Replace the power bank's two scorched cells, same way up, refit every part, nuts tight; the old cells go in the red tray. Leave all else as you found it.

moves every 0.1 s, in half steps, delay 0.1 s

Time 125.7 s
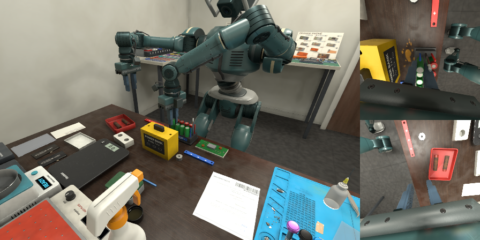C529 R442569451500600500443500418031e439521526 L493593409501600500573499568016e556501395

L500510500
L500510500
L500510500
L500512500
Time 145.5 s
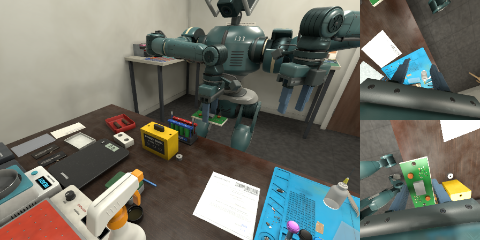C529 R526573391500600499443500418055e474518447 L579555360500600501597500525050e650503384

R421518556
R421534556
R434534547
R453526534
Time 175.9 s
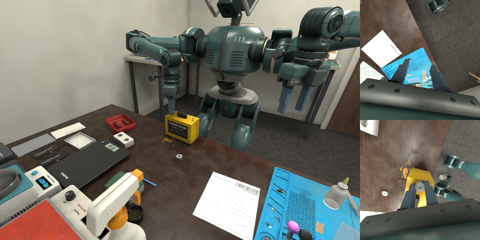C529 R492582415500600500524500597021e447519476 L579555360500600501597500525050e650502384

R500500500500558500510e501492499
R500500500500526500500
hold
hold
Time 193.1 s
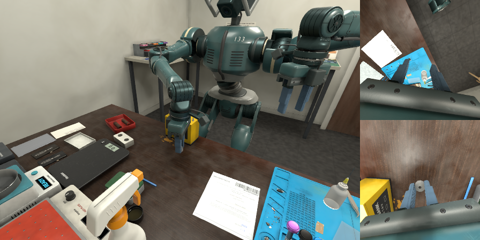C529 R500597374500600500478500402021e478533445 L579555360500600501597500525050e650502384

R510452516500396500500
R511458520500394500500
R515460524501392499500
R519464532503394500500
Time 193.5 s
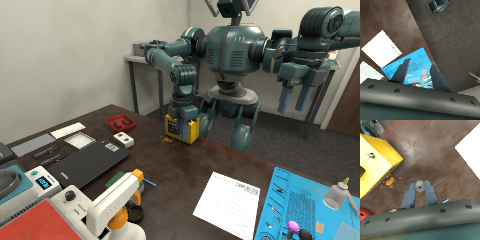C529 R502586378500600500554500416021e474527447 L579555360500600501597500525050e650502384

R522470537501396501500
R526478544501394499500
R529480550501394499500
R533480554501396499500
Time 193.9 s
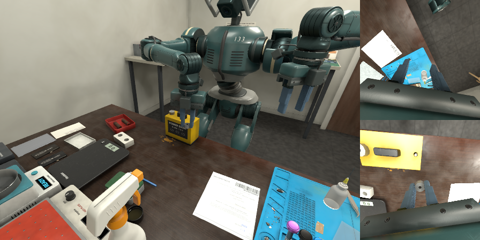C529 R508580386500600500598500480021e469524450 L579555360500600501597500525050e650502384

R533482552503418500500
R527488543503452500500
R516492529500478500500
R507496513
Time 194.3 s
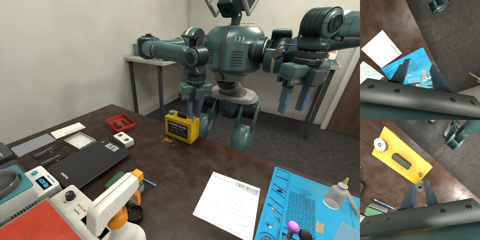C529 R514577397500600500595500531021e465522454 L579555360500600501597500525050e650502384

hold
hold
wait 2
R500500503
R498502507
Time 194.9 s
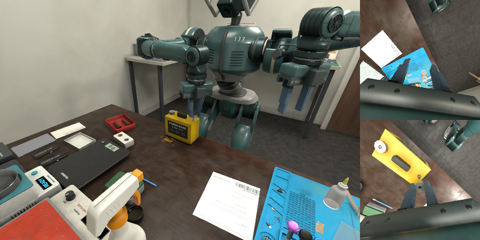C529 R514577397500600500595500531021e464522454 L579555360500600501597500525050e650502384

R497504508
R497506511
R498506510
R498506507
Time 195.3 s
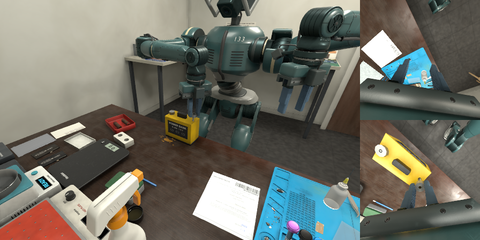C529 R514578400500600500595500531021e463522455 L579555360500600501597500525050e650502384

R498508504
R500510503
R499510501
R500508500
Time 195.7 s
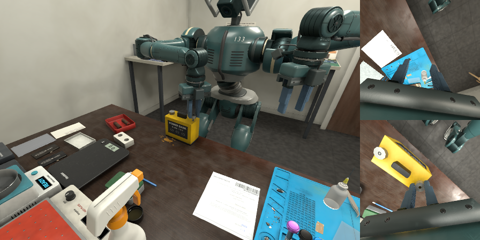C529 R514579400500600500595500531021e462523455 L579555360500600501597500525050e650502384

R500508500
R500508500
R500508500
R500510500
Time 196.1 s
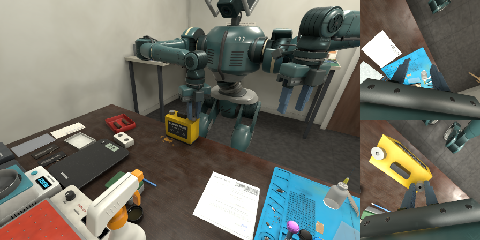C529 R513581400500600500595500531021e462524455 L579555360500600501597500525050e650502384

R500508500
R500504500
hold
hold
R500502500500528500500
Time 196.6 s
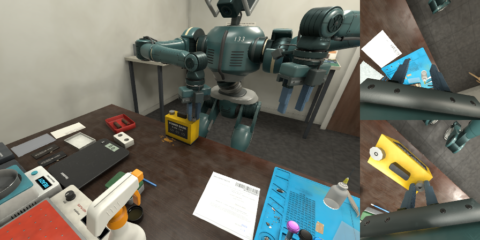C529 R513582400500600500595500531021e462525455 L579555360500600500597500525050e650502384

R500502500500558500500e503494497
R500502500500586500500
R500502500500602500500
R500502500500610500500
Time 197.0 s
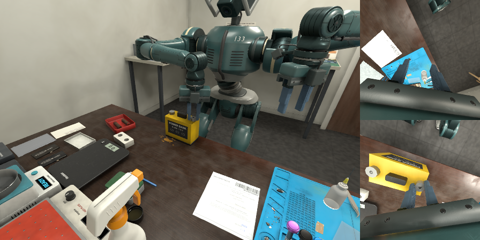C529 R513582400500600500599500484021e462524455 L579555360500600501597500525050e650502384

R500502500500612500500
R500502500500614500500
R500502500499612501500
R500502500499612501500
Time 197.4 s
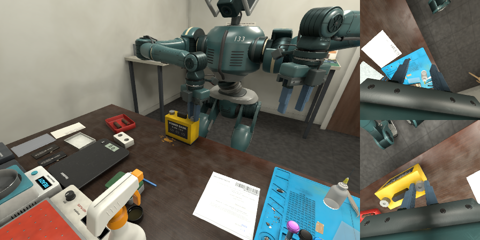C529 R513582400500600500555500416021e462524455 L579555360500600501597500525050e650502384

R500502500500612500500e503494497
R500502500500612500500
R500502500500612500500
R500502500500612500500
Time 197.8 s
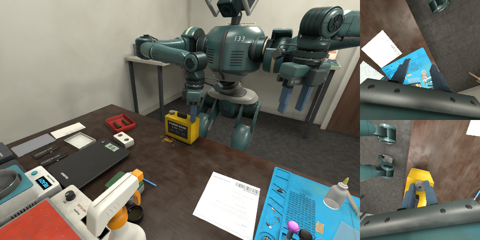C529 R513582400500600500475500403021e462523455 L579555360500600500597500525050e650502384

R500502500499612501500
R500502500499612501500
R500502500500614500500
R500502500500612500500e503494497
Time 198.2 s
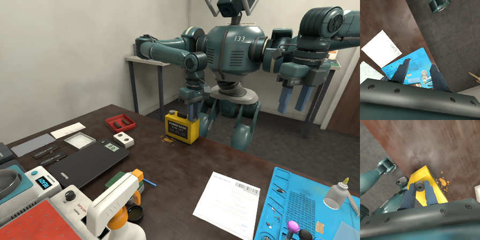C529 R513582400500600500411500454021e462523455 L579555360500600501597500525050e650502384

R500502500500612500500
R500502500500612500500
R500502500500612500500
R500502500500612503500
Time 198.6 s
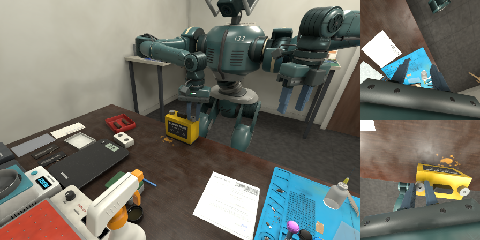C529 R513582400500600500410500544021e462522455 L579555360500600501597500525050e650502384

R500502500500612503500
R500502500500612500500e503492497
R500502500500606500500
R500502500500582500500
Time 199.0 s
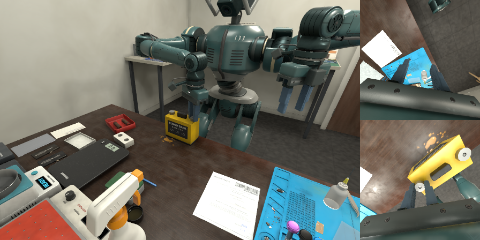C529 R513582400500600500462500593021e463521455 L579554360500600500597500525050e650502384

R500502500500554500500
R500502500500540500500
R500502500500538500500
R500502500500538500500
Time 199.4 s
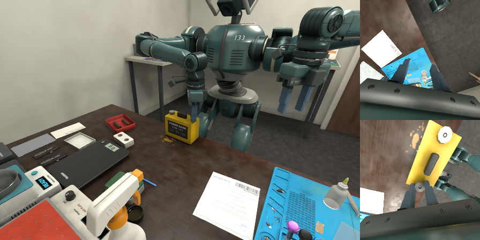C529 R514582400500600500503500600021e463520455 L579555360500600501597500525050e650501384

R500502500500538500500
R500502500500548500500
R500502500500556500510
R500502500500538500500
